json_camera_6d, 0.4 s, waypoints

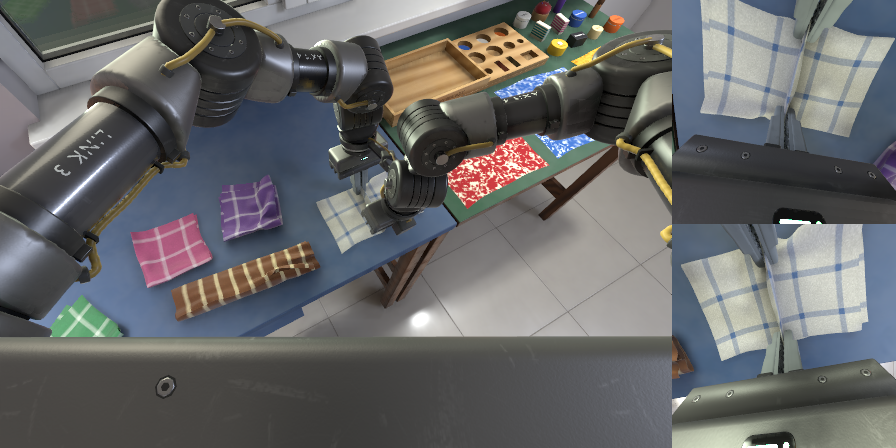R 97 -1 693, -11 28 95, 89 -40 22, 3. L 52 -81 736, 8 58 81, -89 40 -21, 3. Base. Head 0 62. Camera 1409, 0 -47 -88
{"right": {"position": [0.097, -0.001, 0.693], "rotation": [-0.441, -0.873, 0.208, 0.891, -0.398, 0.220], "gripper": 0.003}, "left": {"position": [0.052, -0.081, 0.736], "rotation": [0.449, 0.705, -0.550, -0.891, 0.404, -0.209], "gripper": 0.003}, "base": [0.000, 0.000, 0.000], "head": [-0.001, 1.081]}

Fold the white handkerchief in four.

{"right": {"position": [0.097, -0.008, 0.679], "rotation": [-0.454, -0.868, 0.201, 0.884, -0.411, 0.223], "gripper": 0.006}, "left": {"position": [0.052, -0.089, 0.722], "rotation": [0.446, 0.705, -0.552, -0.892, 0.400, -0.210], "gripper": 0.004}, "base": [0.000, 0.000, 0.000], "head": [-0.004, 1.082]}
